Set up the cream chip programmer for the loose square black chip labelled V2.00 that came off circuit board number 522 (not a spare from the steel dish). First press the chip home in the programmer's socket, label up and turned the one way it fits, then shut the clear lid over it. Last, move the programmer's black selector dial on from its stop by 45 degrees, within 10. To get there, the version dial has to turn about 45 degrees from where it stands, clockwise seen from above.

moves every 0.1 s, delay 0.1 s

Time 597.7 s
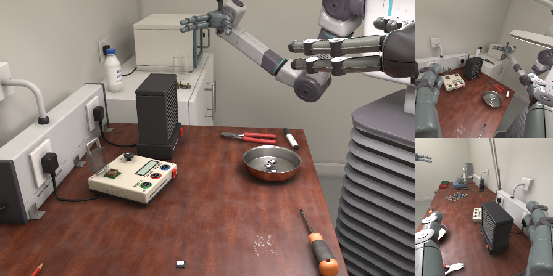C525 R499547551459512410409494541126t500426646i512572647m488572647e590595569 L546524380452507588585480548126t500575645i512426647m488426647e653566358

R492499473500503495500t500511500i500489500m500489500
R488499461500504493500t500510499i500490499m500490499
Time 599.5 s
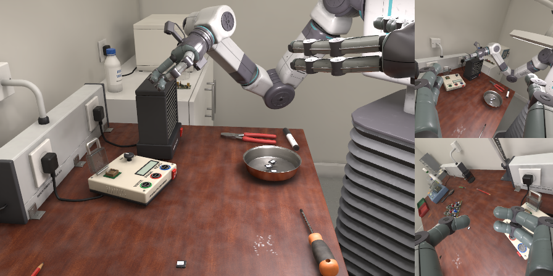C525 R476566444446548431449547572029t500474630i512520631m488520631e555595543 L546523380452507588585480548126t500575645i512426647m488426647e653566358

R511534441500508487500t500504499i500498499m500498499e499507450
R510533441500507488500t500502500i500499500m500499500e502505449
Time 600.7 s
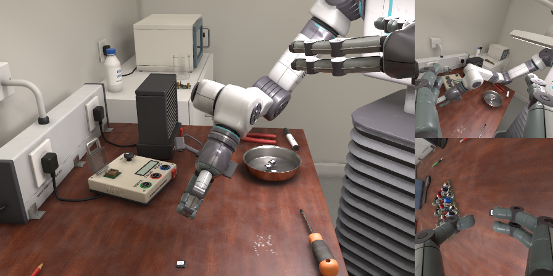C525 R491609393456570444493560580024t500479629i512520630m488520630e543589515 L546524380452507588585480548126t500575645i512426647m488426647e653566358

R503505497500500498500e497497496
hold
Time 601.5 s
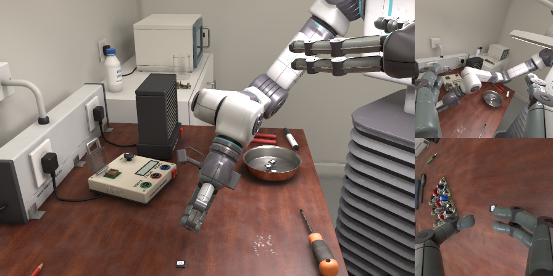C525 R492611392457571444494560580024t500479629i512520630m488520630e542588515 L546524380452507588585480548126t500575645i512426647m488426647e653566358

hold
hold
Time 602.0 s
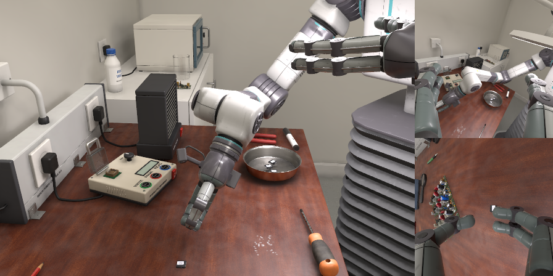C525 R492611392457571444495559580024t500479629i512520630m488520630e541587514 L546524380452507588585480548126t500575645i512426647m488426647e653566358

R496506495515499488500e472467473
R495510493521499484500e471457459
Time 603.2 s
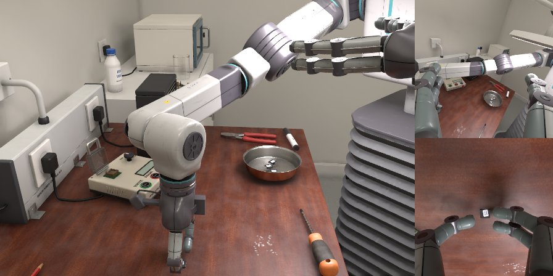C525 R488623386499600498507502600024t500479629i512520630m488520630e539540464 L546524379452507588585480548126t500575645i512426647m488426647e653566358

R502500507
hold
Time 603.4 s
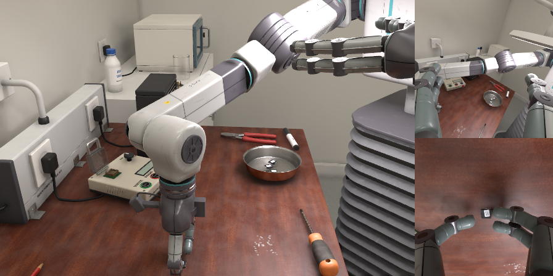C525 R488623386499600499507501600024t500479629i512520630m488520630e539541464 L546524380452507588585480548126t500575645i512426647m488426647e653566358

hold
hold
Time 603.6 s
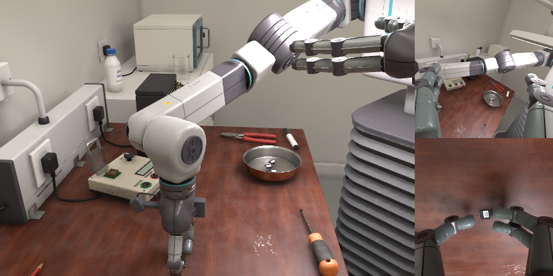C525 R488624386499600499508501600024t500479629i512520630m488520630e539541465 L546524380452507588585480548126t500575645i512426647m488426647e653566358

R503496505e496509505 L501500501
Re492521511 L500504501e493509504
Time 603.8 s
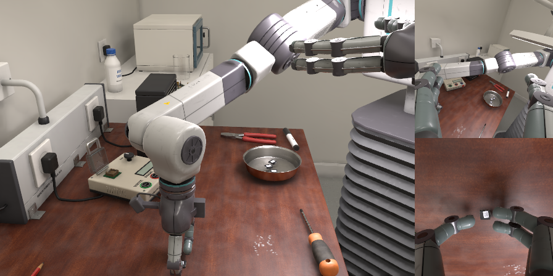C525 R488623386499600499508501600024t500479629i512520630m488520630e538542465 L546524380452507588585480548126t500575645i512426647m488426647e653567358

R502497505e489528513 L499508502e491515505
Re490526510 L499510502e491518503
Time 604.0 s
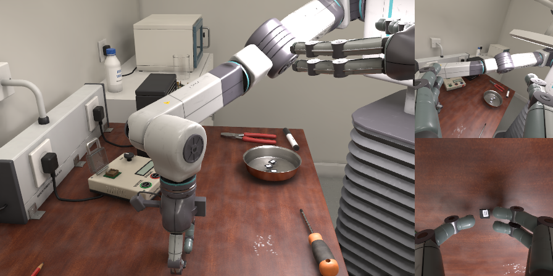C525 R488623387499600499508501600024t500479629i512520630m488520630e536549469 L546525379452507588585480548126t500575645i512426647m488426647e652570359

Re490522507 L500510501e492518501
R502497502e491518505 L501509501e493518501
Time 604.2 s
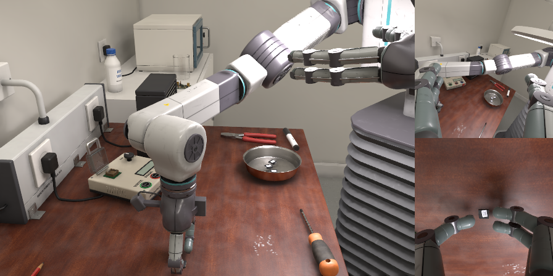C525 R488623387499600499508501600024t500479629i512520630m488520630e534555472 L546528380452507588585480548126t500575645i512426647m488426647e651574359

R502498502e493515502 L502507502e493515500
R502498502e496509499 L502504503e494511500
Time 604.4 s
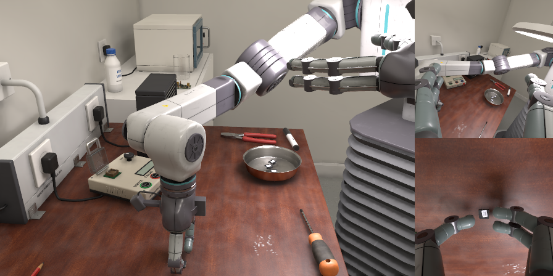C525 R488624387499600499508501600024t500479629i512520630m488520630e532559473 L546531379452507588585480548126t500575645i512426647m488426647e650578359

Re499503497 Le495506501
hold
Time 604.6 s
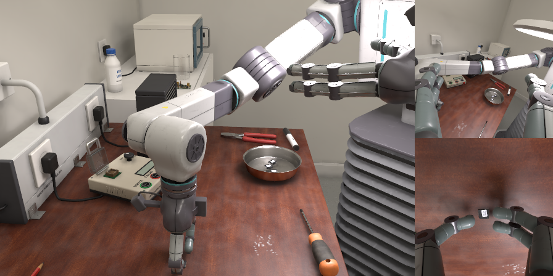C525 R488624387499600499508501600024t500479629i512520630m488520630e531561474 L546531380452507588585480548126t500575645i512426647m488426647e650579359

R501498502
hold
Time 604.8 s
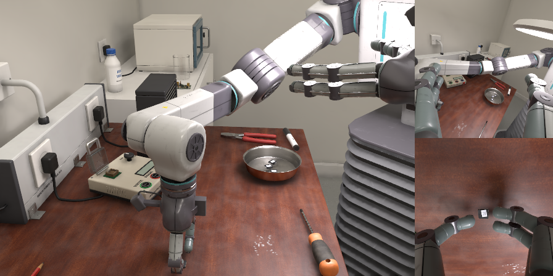C525 R488623387499600499508501600024t500479629i512520630m488520630e531561474 L546531380452507588585481548126t500575645i512426647m488426647e649579359

hold
hold
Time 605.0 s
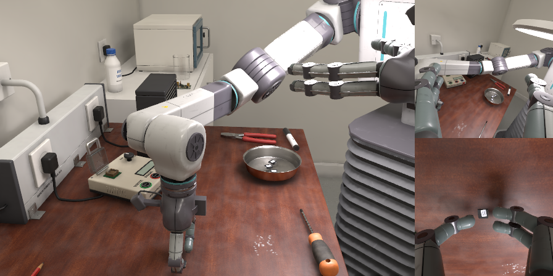C525 R488623387499600499508501600024t500479629i512520630m488520630e531561474 L546531380452507588585480548126t500575645i512426647m488426647e650579359

R501501502
R502504502501500499500
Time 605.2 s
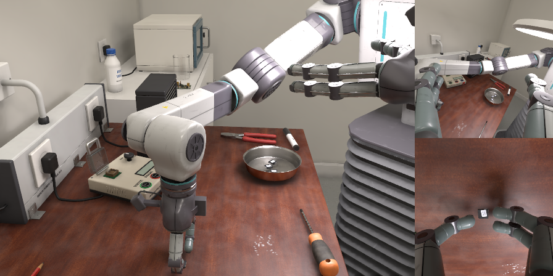C525 R488623387499600499508501600024t500479629i512520630m488520630e531561474 L546531380452507588585480548126t500575645i512426647m488426647e649579359

R502507502
R501507501e503489491
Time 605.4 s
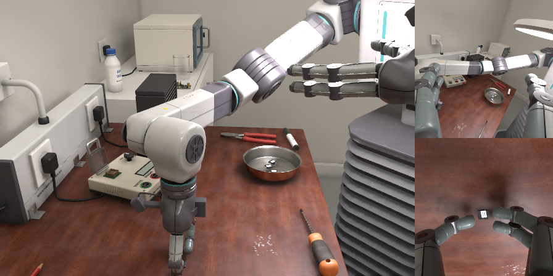C525 R489625387500600500508500600024t500479629i512520630m488520630e532560472 L546531380452507588585480548126t500575645i512426647m488426647e649579359

R501506503e501492493
R500503503e502494494
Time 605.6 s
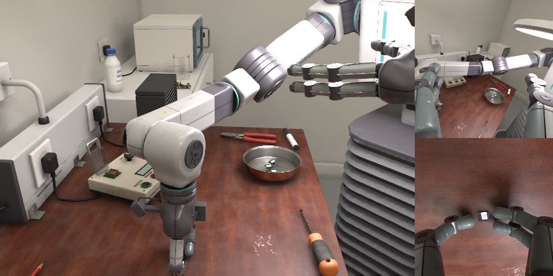C525 R489627387500600500508500600024t500479629i512520630m488520630e532559472 L546531380452507588585480548126t500575645i512426647m488426647e650579359

Re502497494
hold
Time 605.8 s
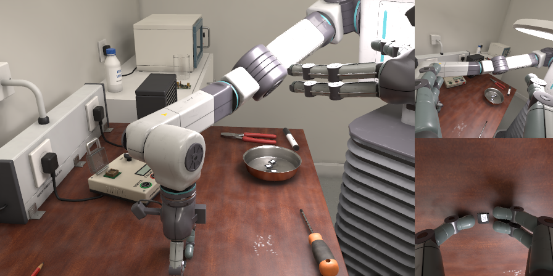C525 R488627387500600500508500600024t500479629i512520630m488520630e532559472 L546531380452507588585480548126t500575645i512426647m488426647e650579359

Rm500500501
Ri500500501
Rt500503501i500498501m500498501
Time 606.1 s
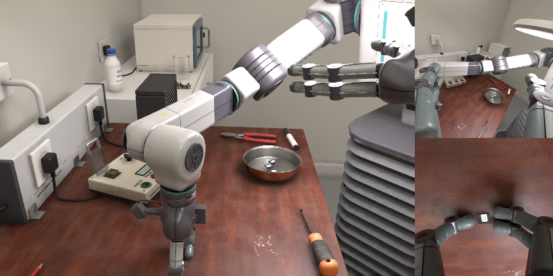C525 R488627387500600500508500600024t500479629i512520630m488520630e532559472 L546531380452507588585480548126t500575645i512426647m488426647e649579359

Rt500505500i500496500m500495500
R501500502i500495500
Rt500504500i500495500m500495500
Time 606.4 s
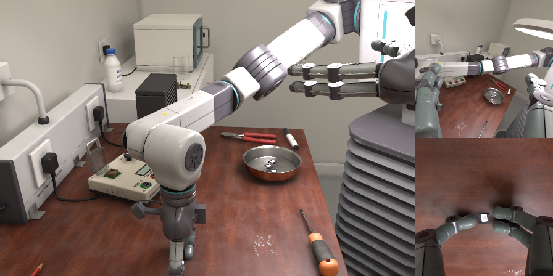C525 R488627387500600500508500600019t500482629i512518630m488517630e532559472 L546531380452507588585480548126t500575645i512426647m488426647e649579359

Ri500496500m500496500
Ri500496501m500496501
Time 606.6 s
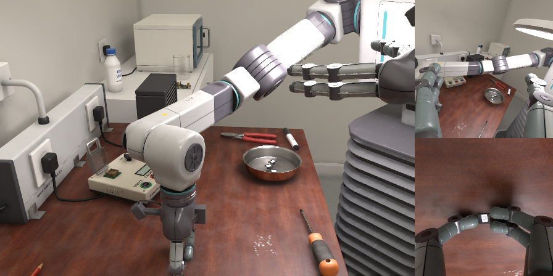C525 R488627387500600500508500600013t500484629i512515630m488515630e532559471 L546531380452507588585480548126t500575645i512426647m488426647e649579359

Rt500498500i500496500m500498500
Rt500499500i500499500m500499500
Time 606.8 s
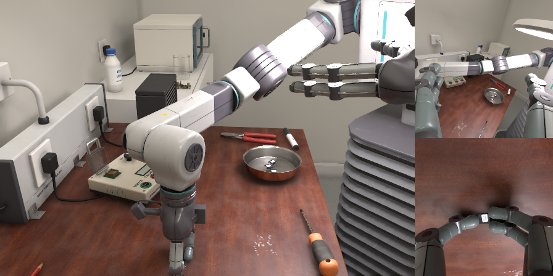C525 R488627387500600500508500600012t500484630i512513631m488513631e532559472 L546531380452507588585480548126t500575645i512426647m488426647e649579359

Rt500502499i500499499m500499499
Rt500503498
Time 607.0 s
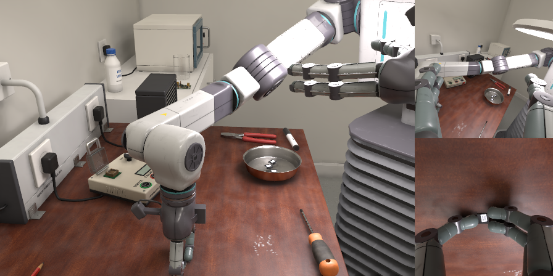C525 R488627387500600500508500600013t500483629i512513630m488513630e532559472 L546531380452507588585480548126t500575645i512426647m488426647e649579359

Rt500504498i500498499m500498499
Rt500503499
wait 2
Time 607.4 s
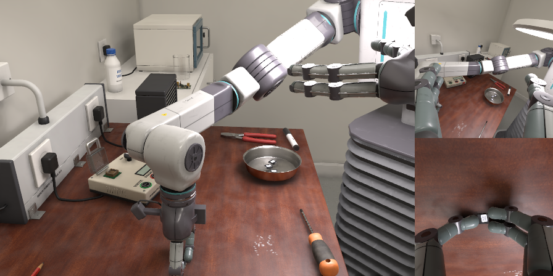C525 R488627387500600500508500600012t500484629i512513630m488513630e532559471 L546531380452507588585480548126t500575645i512426647m488426647e649579359

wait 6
R501499503
R501497503
R501495503
R502491502
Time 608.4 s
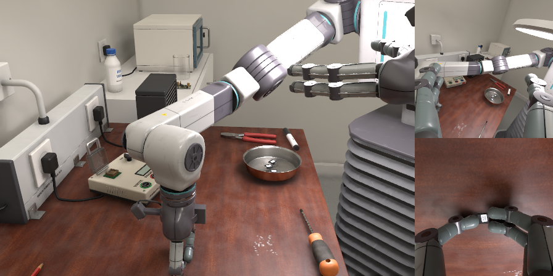C525 R488627387500600500508500600012t500485629i512513630m488513630e531559472 L546531380452507588585480548126t500575645i512426647m488426647e649579359

R502488502
R501485502t500504498i500497499m500497499
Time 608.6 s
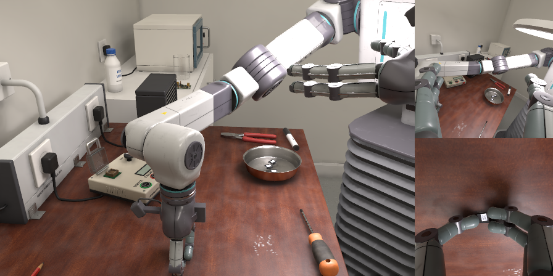C525 R489625387500600500508500600012t500485629i512513630m488513630e531559472 L546531380452507588585480548126t500575645i512426647m488426647e649579359

R501483502
R501481502m500496499
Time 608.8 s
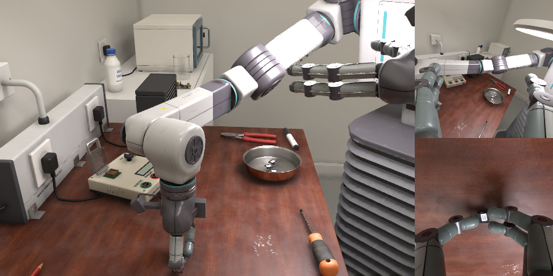C525 R488623387500600500508500600011t500485629i512513630m488513630e530558473 L546531380452507588585480548126t500575645i512426647m488426647e650579359

R501483502i500496498
R501489502
